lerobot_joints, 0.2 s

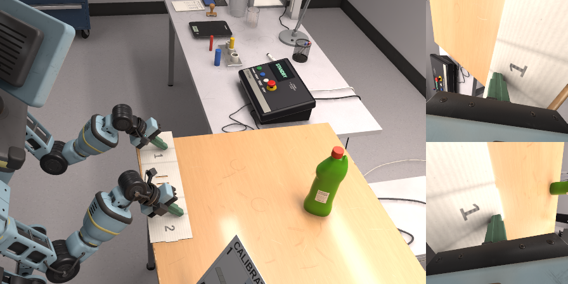R joints 58 1 -17 108 -4 -93 108, 621 -162 18, 68 -1 -73, 73 -2 68, 0. L joints 56 -10 -9 107 -12 -90 95, 624 149 18, 68 -1 -73, -73 1 -68, 0. Torso joints 351. Base. Camera 415 -1038 1154, 23 70 -67, 97 -24 8
{"right_j1.pos": 58.4, "right_j2.pos": 0.9, "right_j3.pos": -17.0, "right_j4.pos": 107.7, "right_j5.pos": -4.2, "right_j6.pos": -92.6, "right_j7.pos": 107.6, "right_grip.pos": 0, "left_j1.pos": 56.5, "left_j2.pos": -10.2, "left_j3.pos": -9.0, "left_j4.pos": 106.5, "left_j5.pos": -11.6, "left_j6.pos": -90.2, "left_j7.pos": 95.0, "left_grip.pos": 0, "t1.pos": 351.4, "forward.pos": 0.0, "left.pos": 0.0, "turn_left.pos": 0.0}

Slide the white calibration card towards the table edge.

{"right_j1.pos": 57.9, "right_j2.pos": 1.0, "right_j3.pos": -16.9, "right_j4.pos": 107.8, "right_j5.pos": -3.6, "right_j6.pos": -93.5, "right_j7.pos": 107.2, "right_grip.pos": 0, "left_j1.pos": 56.0, "left_j2.pos": -10.3, "left_j3.pos": -9.0, "left_j4.pos": 106.6, "left_j5.pos": -11.7, "left_j6.pos": -91.0, "left_j7.pos": 94.9, "left_grip.pos": 0, "t1.pos": 351.0, "forward.pos": 0.0, "left.pos": -0.2, "turn_left.pos": 0.0}
